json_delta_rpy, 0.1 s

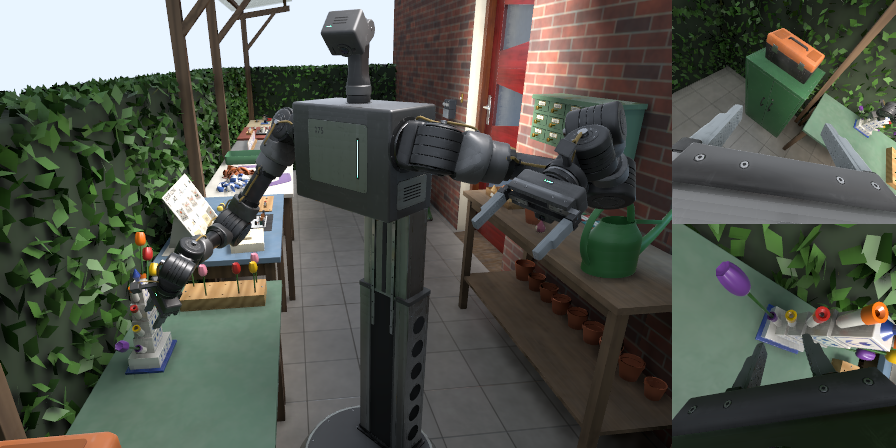R 543 -347 208, 23 -53 -82, -5 -84 54, 51. L 251 523 619, 81 -23 -54, -21 -97 10, 110. Base. Camera 900 811 890, -64 -68 -35, -72 69 -2

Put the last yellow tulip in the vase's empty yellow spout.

{"right": {"position": {"x": -18.7, "y": -8.5, "z": -0.8}, "rotation": {"roll": 0.5, "pitch": -2.2, "yaw": -3.8}}}
